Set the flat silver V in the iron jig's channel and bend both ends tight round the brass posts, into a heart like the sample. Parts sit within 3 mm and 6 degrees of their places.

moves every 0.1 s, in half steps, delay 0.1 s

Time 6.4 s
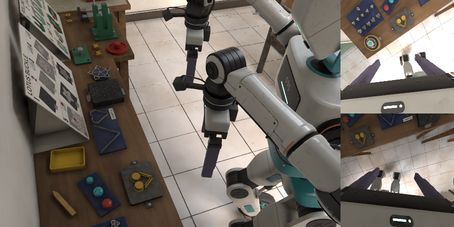C545 R526660455500600500507500600128e566606517 L533658372500600500507500600128e575602312

hold
B504500494
B514500480
B527499462
R495504504 L494502503 B538498448
L495502504 B543498440
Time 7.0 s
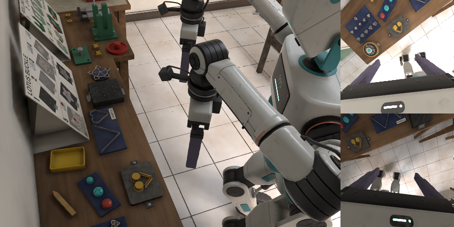C545 R521660463500600500515500599128e566606521 L521658381500600500515500599128e563602316

B542498441
B536498450
B526499464
B512500483
hold
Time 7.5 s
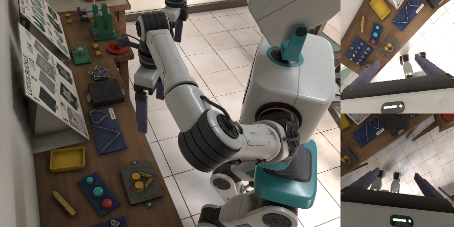C545 R511661487500600500533500594128e566606536 L496658406500600500533500594128e524602335

R503496495 L506498494
hold
L497500501
hold
L500500500
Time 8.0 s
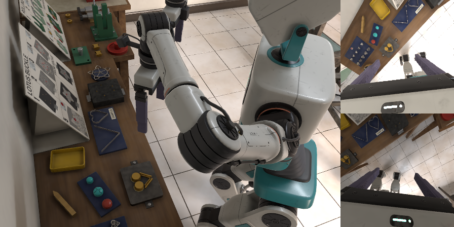C545 R512660486500600500533500594128e566606536 L497658405500600500533500595128e523602335

hold
hold
L478512510500484500460
L456526520500468500460
L436542530500454500460
L426552536500444500500e469500549
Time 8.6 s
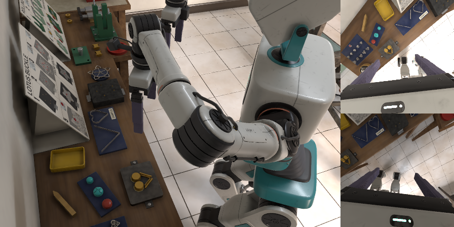C545 R512660486500600500533500594128e566606536 L491662408500600500517500599117e521602338

L421560537500440500460e468502555
L423564536501440503460e468508555
L427570534501440503460e467516553
L432574532501440503460e465524552
L439580529501438503460e461542542
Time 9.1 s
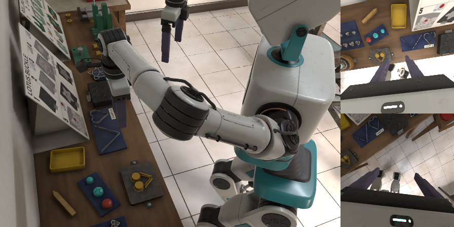C545 R512660486500600500533500594128e566606536 L471679418501600499462501592047e512604353

L445586526501438503475e463550536
L453594521502440501500e466554531
L464596518501442503500e470558524
L477586512501456503500e478546517
L487572506501474503500
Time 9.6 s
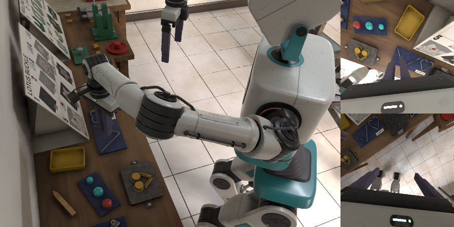C545 R512660486500600500533500594128e566606536 L459703424501600499419501559015e502618364

L492554502502488501500
L497538501502496501500
L499518502
hold
L500500500
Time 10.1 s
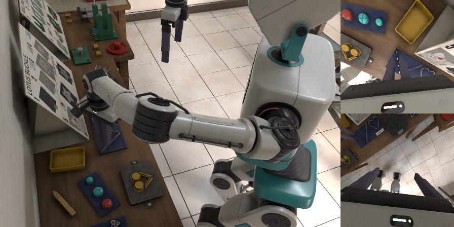C545 R512660486500600500533500594128e566606536 L457714424500600500414500551015e499624366

hold
L500502500
L498516499
L497530498500502500500
L497534498
L498528499
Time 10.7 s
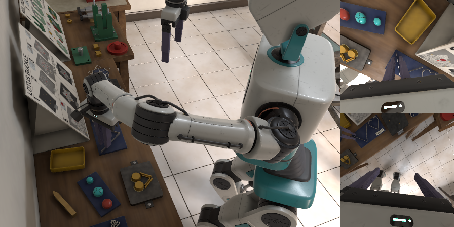C545 R512660486500600500533500594128e566606536 L457718424500600500415500552015e499626367

L500522500e497518498
L500514500e496520495
Le498512496
hold
L500500500
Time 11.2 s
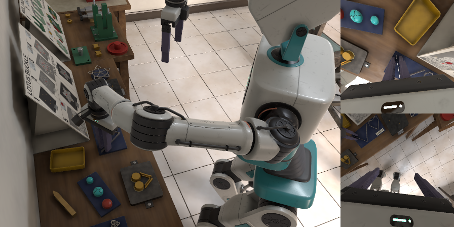C545 R512660486500600500533500594128e566606536 L457723424500600500415500552015e498630366

L500500500500500500485
hold
hold
hold
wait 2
L502490497
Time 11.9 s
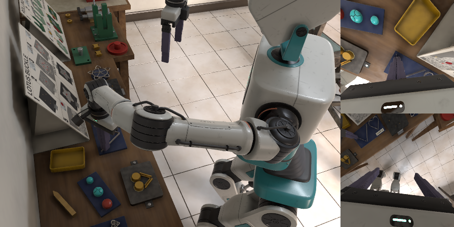C545 R512660486500600500533500594128e566606536 L457723424500600500415500552000e498630366

L506474490
L520460470
L540458443
L554466420
L562478413
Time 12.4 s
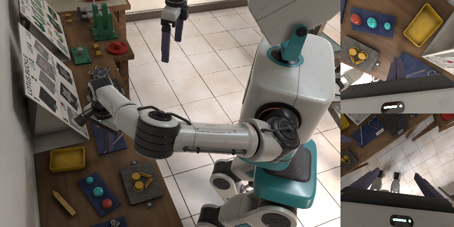C545 R512660486500600500533500594128e566606536 L463714415499600500415499552000e501625357

L563488412e543510398
L561496411
L560502410e554532404
L561508411e561540408
L556514419
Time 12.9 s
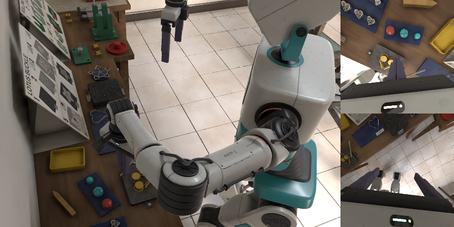C545 R512660486500600500533500594128e566606536 L479712391499600501415499552000e514627329

L545518434
L532520454
L519522472
L509516484
hold
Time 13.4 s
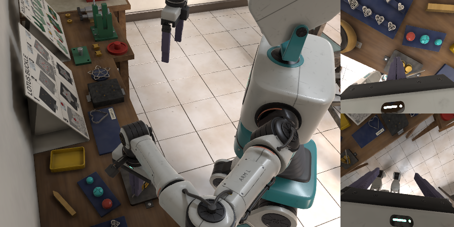C545 R512660486500600500533500594128e566606536 L488717377500600500415500552000e526636314

hold
L500500500
hold
L500502500
L501506498
L501510498
L500512500
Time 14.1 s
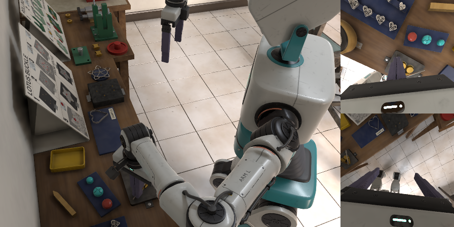C545 R512660486500600500533500594128e566606536 L488718377500600500415500552000e526636314

L500512500
L500512500
L500510500
L500508500
L500504500500500500514
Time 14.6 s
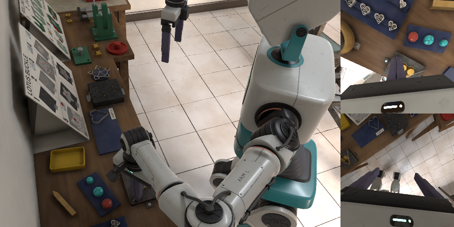C545 R512660486500600500533500594128e566606536 L488721377500600500415500552000e526637314

hold
hold
hold
hold
hold
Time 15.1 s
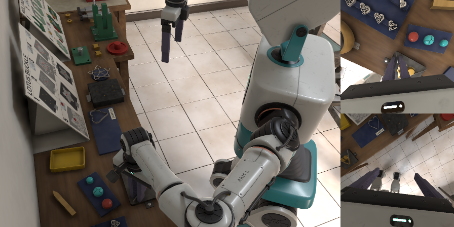C545 R512660486500600500533500594128e566606536 L488722377500600500415500552014e526637314

L500494500500500500540
L500484500500500500540
L499478502500506500540
L499480506500516500540
L496486511500524500540
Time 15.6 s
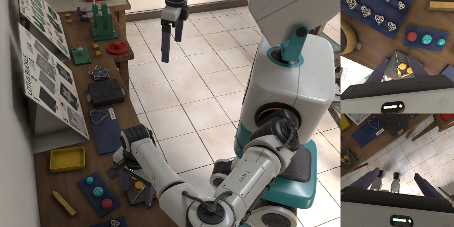C545 R512660486500600500533500594128e566606536 L488718377500600500417500555085e526637314

L494492515500528500534
L493496519500530500500
L492498521500532500500
L492498521500532500500
L492500521500530500500
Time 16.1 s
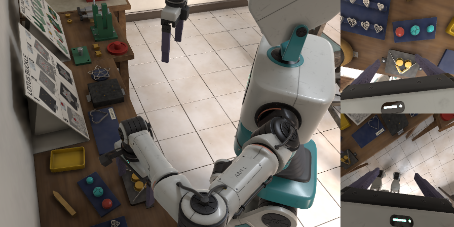C545 R512660486500600500533500594128e566606536 L487717382500600500435500576128e523635317

L492502521500530500500
L492502521500532500500
L492502521500530500500
L492502518500526500500
L495502513500518500500
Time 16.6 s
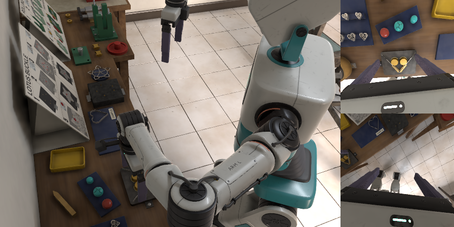C545 R512660486500600500533500594128e566606536 L485717387500600500459500591128e518634322

L499500506500508500500
hold
hold
hold
L501510498
L501520498
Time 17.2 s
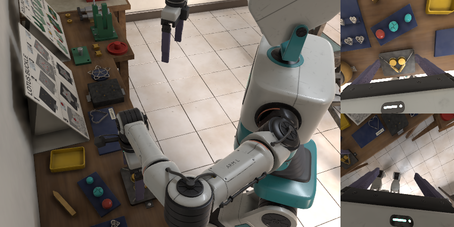C545 R512660486500600500533500594128e566606536 L484717389500600500465500594128e517633323

L501520498
L500514500
L500508500
hold
hold
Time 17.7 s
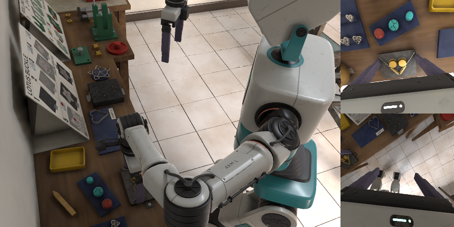C545 R512660486500600500533500594128e566606536 L484721388500600500465500594128e516635323

L500500500502500501460
L500500500500500500460
L500498500500500500460
hold
L500500500
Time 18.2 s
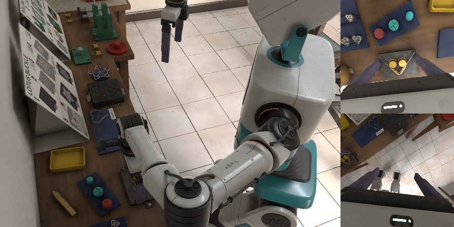C545 R512660486500600500533500594128e566606536 L484721388500600500465500594124e516635323

L500500500500500500463
hold
hold
hold
L500500500500500500497
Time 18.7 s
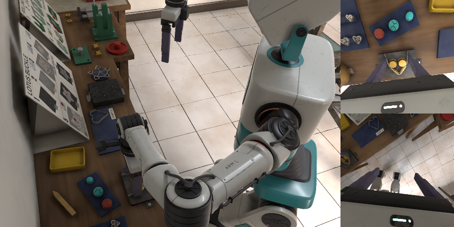C545 R512660486500600500533500594128e566606536 L484721388500600500465500594077e516635323

hold
hold
L497500501
L484500495
L468500491500502500500e492496509
L464502498500504500503e490490513
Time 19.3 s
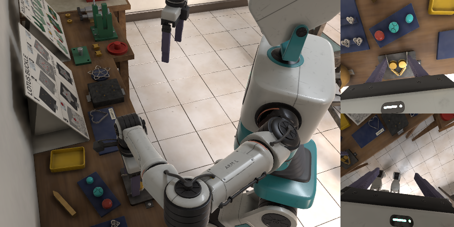C545 R512660486500600500533500594128e566606536 L482721388500600500465500594074e516635323

L469502510500508500500
L479498525500518500500
L492498534501524503500
L500500539501528503500
L507500539502528501500
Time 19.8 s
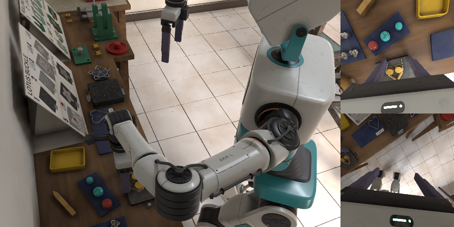C545 R512660486500600500533500594128e566606536 L477721392500600499479501598077e512633329

L514500531502528501500
L521500524502528501500
L525498517500526500500
L528500512501522498500
L525500508501512498500
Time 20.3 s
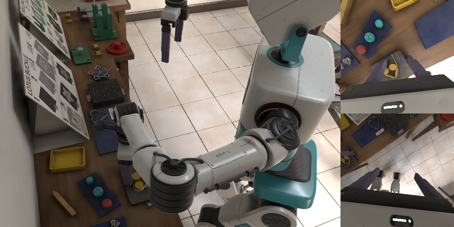C545 R512660486500600500533500594128e566606536 L481721399499600500505501600077e510633333

L520500502501500498500
L497500494501484498500
L475500483499468497500
L469500461499462497500
L475500444500462500500e523502469
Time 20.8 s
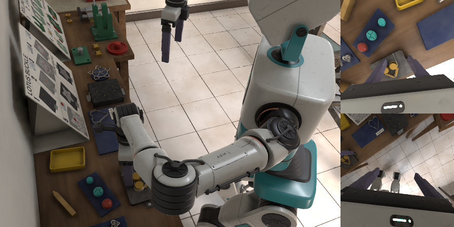C545 R512660486500600500533500594128e566606536 L480721397500600500494500600077e510633332

L489500436500462500500e530504460
L503500439500462500500e534510457
L517502452500464500500e535508460
L525500466499464502500
L528500475497464501500
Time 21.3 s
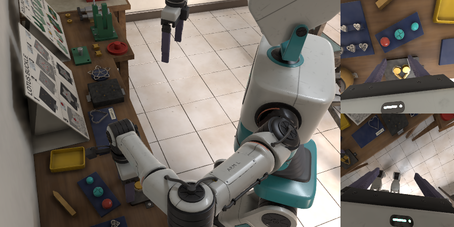C545 R512660486500600500533500594128e566606536 L479721382500600501459499591077e518635321

L533500482498464499500
L533500491498464499500
L533500499499464497500
L532502505499464497500
L530502508499464497500
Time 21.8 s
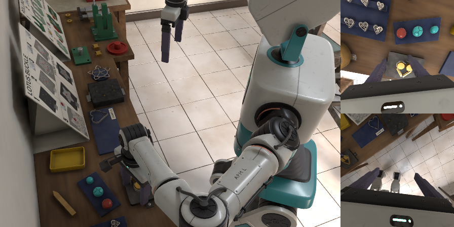C545 R512660486500600500533500594128e566606536 L487721380499600500430499572077e524637316

L529502510499464497500
L530500513499466497500
L535500516499472497500
L538502518500478496500
L538502518502490497500e498492503
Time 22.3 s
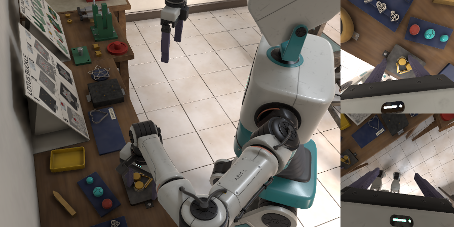C545 R511660486500600500533500594128e566606536 L492721382498600499411499545078e524637315

L534500517e498492503
L535500511502506492497
L535500507
hold
hold
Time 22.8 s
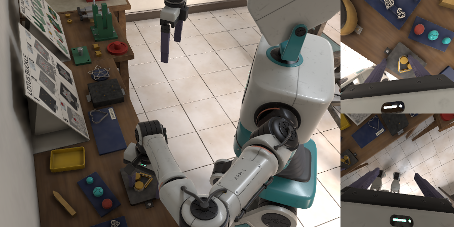C545 R511660486500600500533500594128e566606536 L494721382496600499408497539079e524637315

hold
L533500510503512490507
hold
hold
L504500500502514489500
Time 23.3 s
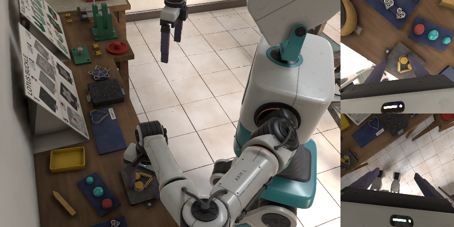C545 R511660486500600500533500594128e566606536 L494721382496600499408496539080e525637315

L479496492501518491540
L470480492501514494540
L466458494501512498529
L465444496500520500500
L464438498500530500500
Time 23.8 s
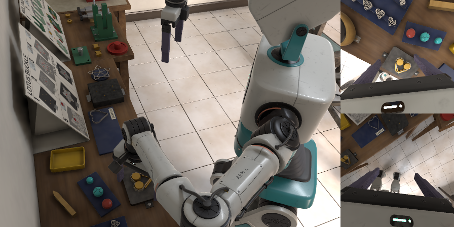C545 R512660486500600500533500594128e566606536 L488715381500600500413500549120e524636316

L463442499498532499500
L465450500498530499500
L471462502500522500500
L478472501499516502500e495484509
L488484500499508502500e500486504
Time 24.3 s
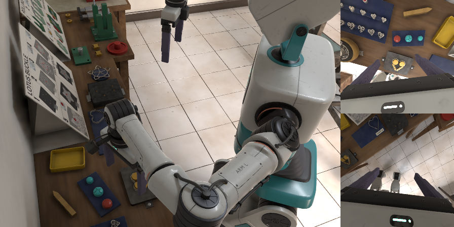C545 R512660486500600500533500594128e566606536 L479701381500600500428500570128e521632319

hold
hold
hold
hold
hold
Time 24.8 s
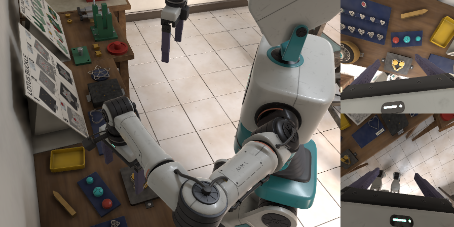C545 R512660486500600500533500594128e566606536 L478700381500600500430500571128e521630319

hold
hold
hold
hold
hold
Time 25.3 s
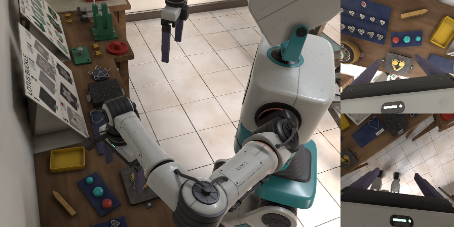C545 R512660486500600500533500594128e566606536 L478700381500600500430500571128e521630319

done
